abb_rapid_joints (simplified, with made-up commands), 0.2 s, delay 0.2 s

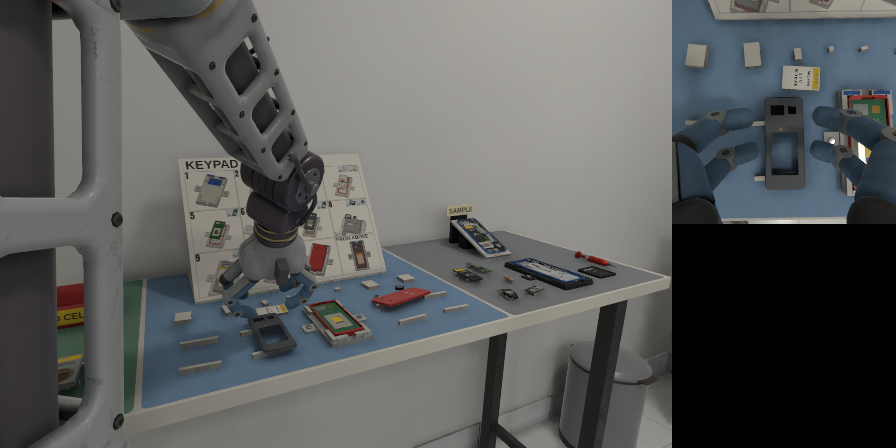R joints -12 2 122 28 35 34, 785 167 54, 34 35 -87, 73 -68 1, 50, tips 18 -33 132, 18 33 132, -18 33 132, -18 -33 132. Torso joints 198. Base. Camera 279 -164 323, 90 37 -23, 38 -92 0
MoveAbsJ [-11.9,2.1,122.0,28.4,34.6,34.3], v10, fine, tool0;
g_MoveTo 50.1;
Set_thumb [18.4,-33.2,131.8];
Set_index [18.4,32.9,131.8];
Set_middle [-18.4,32.8,131.6];
Set_ring [-18.4,-32.9,131.8];
Set_torso [198.4];
Set_base [0.0,0.0,0.0];

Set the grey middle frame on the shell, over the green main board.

MoveAbsJ [-11.4,4.4,124.7,34.0,30.9,27.6], v150, fine, tool0;
g_MoveTo 50.4;
Set_thumb [18.4,-33.4,131.8];
Set_index [18.4,33.2,131.8];
Set_middle [-18.4,33.1,131.7];
Set_ring [-18.4,-33.2,131.9];
Set_base [0.0,-0.1,0.0];
